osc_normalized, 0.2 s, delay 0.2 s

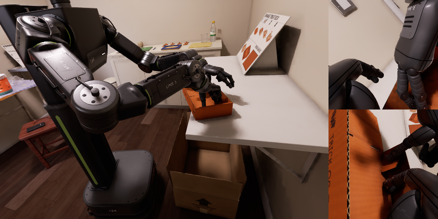R 581 -133 831, 24 -15 -96, 59 81 2, 81, tips 13 -12 102, 20 90 104, 6 90 105, -8 34 55, -18 32 50. L 629 -72 872, 35 -33 -88, -65 59 -48, 81, tips 13 11 103, 20 -89 104, 5 -89 105, -8 -34 56, -18 -33 50. Base. Camera 461 -683 1169, -11 85 -52, 99 5 -13

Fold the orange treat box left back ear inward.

[0.000, 0.000, 0.000, 0.000, 0.000, 0.000, -0.86, 0.000, 0.000, 0.000, 0.000, 0.000, 0.000, 0.000, 0.000, 0.000, 0.000, 0.000, 0.000, 0.000, 0.000, 0.000, -0.096, 0.008, 0.125, 0.060, 0.061, -0.124, -0.87, -0.004, -0.053, 0.012, 0.000, 0.053, 0.004, 0.001, 0.039, 0.001, 0.000, 0.000, 0.000, 0.000, 0.000, 0.000, 0.000, 0.000, 0.000]
